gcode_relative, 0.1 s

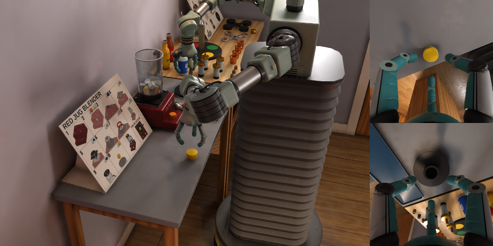R 488 -240 122, 0 0 -100, 53 -85 0, 70, tips 0 -43 147, 37 21 146, -37 21 147. L 348 272 90, 0 0 -100, 0 -100 0, 64, tips 0 40 146, 35 -20 147, -34 -20 146. Base. Camera 57 1598 1084, 19 -81 -56, -97 -23 0

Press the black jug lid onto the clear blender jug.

T1 G91 G1 X0.3 Y0.0 Z-5.4 A0.0 B0.0 C0.0 S69.8
T2 G91 G1 X0.0 Y0.0 Z0.0 A0.0 B0.0 C0.0 S63.6
